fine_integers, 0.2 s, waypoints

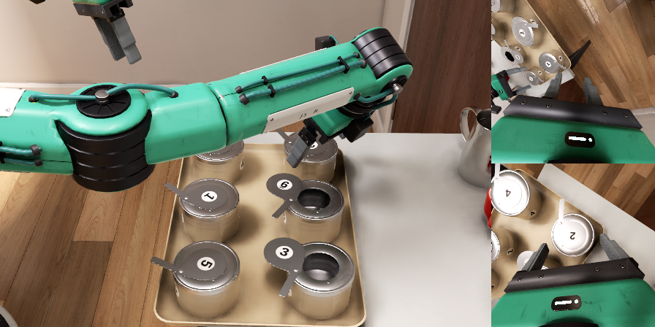R 700 -571 76, 3 43 -90, 100 -5 1, 104. L 530 -297 200, 14 -30 -94, 8 95 -29, 44. Camera 74 -1050 663, 54 56 -63, 72 -69 0
69957,-57147,7563,-20276,-19380,-4630,10429,53001,-29744,19965,916,29501,-4543,4405

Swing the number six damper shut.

67780,-59092,10354,-20137,-19495,-4602,10429,52988,-29740,19985,915,29498,-4547,4404
